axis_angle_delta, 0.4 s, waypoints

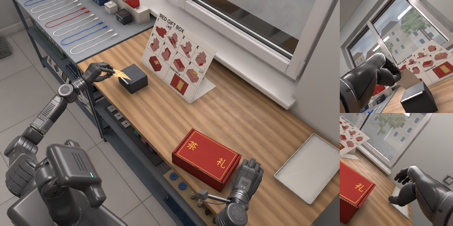R 499 -289 202, 61 9 -78, 78 11 62, 52, tips 15 14 124, 21 80 126, 4 81 125, -13 81 121, -28 83 109. L 620 456 178, 86 -21 -46, -44 11 -89, 0, tips 15 -40 124, 21 -51 126, 4 -51 126, -12 -50 121, -27 -49 109. Base. Camera -23 -358 1115, 50 37 -78, 59 -81 -1

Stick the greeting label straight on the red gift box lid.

right position: 1.5 0.3 -0.7; rotation: -0.44 0.48 0.76 9.1; gripper: 4.2; thumb: 0.1 0.6 0.0; index: 0.0 -0.5 0.0; middle: 0.0 -0.5 0.0; ring: 0.0 -0.5 0.0; little: 0.0 -0.5 0.0
left position: -2.2 -10.5 0.6; rotation: -0.11 -0.04 0.99 2.6; thumb: 0.1 -1.3 -0.5; index: -0.1 0.8 -0.3; middle: 0.0 0.4 -0.2; ring: 0.0 0.1 0.0; little: 0.0 -0.1 0.0
base: 0.0 0.0 0.0
